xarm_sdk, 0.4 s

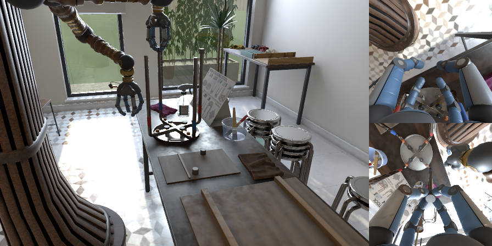R 572 314 458, 0 0 -100, -36 93 0, 21, tips 0 -20 177, 20 -1 177, 1 20 177, -20 -1 177. L 392 292 109, 0 0 -100, -26 96 0, 51, tips 0 36 179, 36 0 178, 1 -36 179, -36 0 179. Base. Camera 301 -1199 685, 24 88 -40, 96 -26 1
right.set_servo_cartesian([571.6, 314.4, 458.2, -180.0, -0.1, -159.1])
right.set_gripper_position(91)
right.move_thumb(0.0, -20.1, 177.5)
right.move_index(20.2, -1.0, 177.2)
right.move_middle(0.6, 20.3, 176.8)
right.move_ring(-20.0, -0.6, 177.5)
left.set_servo_cartesian([392.3, 292.2, 109.4, -179.9, 0.1, -164.7])
left.set_gripper_position(224)
left.move_thumb(0.0, 35.6, 178.5)
left.move_index(36.2, 0.2, 178.3)
left.move_middle(0.5, -35.5, 178.8)
left.move_ring(-35.6, -0.3, 178.7)
base.move(0.0, 0.0, 0.0)

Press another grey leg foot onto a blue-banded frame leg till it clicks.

right.set_servo_cartesian([573.0, 313.3, 480.8, -180.0, -0.2, -159.0])
right.set_gripper_position(120)
right.move_thumb(0.0, -24.2, 177.1)
right.move_index(22.4, -1.3, 176.8)
right.move_middle(0.7, 24.1, 176.3)
right.move_ring(-22.1, -0.6, 177.0)
left.set_servo_cartesian([392.4, 292.3, 109.0, -179.9, 0.1, -164.7])
left.set_gripper_position(225)
left.move_index(36.3, 0.2, 178.3)
left.move_middle(0.5, -35.6, 178.5)
base.move(-0.1, 0.0, 0.0)
